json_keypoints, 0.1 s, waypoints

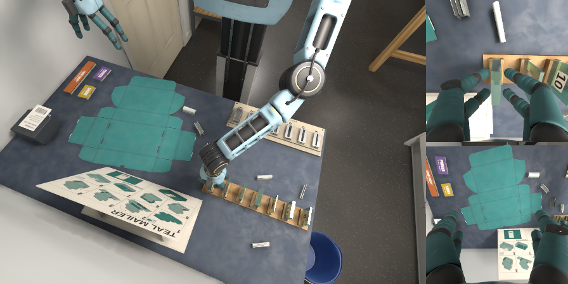R 333 -341 410, 0 0 -100, 0 100 0, 112, tips 19 -66 131, 19 66 131, -19 66 131, -19 -66 131. L 538 94 77, 0 0 -100, -1 100 0, 20, tips 19 18 131, 19 -18 131, -19 -19 131, -19 18 131. Base. Camera 736 155 830, -41 -14 -90, -35 94 2
{"right": {"points": [333.0, -341.1, 529.8, 332.8, -406.8, 409.8, 332.8, -275.1, 409.9], "thumb": [18.6, -65.9, 131.1], "index": [18.6, 65.8, 131.2], "middle": [-18.6, 65.7, 131.2], "ring": [-18.6, -65.7, 131.2]}, "left": {"points": [538.0, 94.3, 197.2, 537.6, 114.5, 77.2, 538.2, 74.2, 77.2], "thumb": [18.7, 18.2, 131.2], "index": [18.6, -18.4, 131.1], "middle": [-18.6, -18.7, 131.0], "ring": [-18.6, 17.5, 131.3]}, "base": [0.0, 0.0, 0.000]}

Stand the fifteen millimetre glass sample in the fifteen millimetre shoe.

{"right": {"points": [333.1, -341.1, 529.8, 332.9, -406.9, 409.8, 332.9, -275.2, 409.8], "index": [18.6, 65.7, 131.2]}, "left": {"points": [538.1, 94.2, 197.3, 537.9, 109.9, 77.3, 538.3, 78.6, 77.3], "thumb": [18.7, 13.2, 131.2], "index": [18.6, -13.4, 131.1], "middle": [-18.6, -13.7, 131.0], "ring": [-18.6, 11.5, 131.3]}, "base": [0.4, -0.2, 0.000]}
